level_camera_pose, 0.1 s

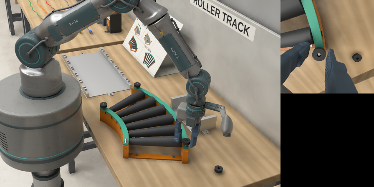R 208 902 1133, -1 100 0, 91 0 -42, 41. Base. Camera 1838, 1 52 85, 100 -3 0
R552725533499600500591500458041 B500500500

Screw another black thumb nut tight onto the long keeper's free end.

R552725535500600500600500509041
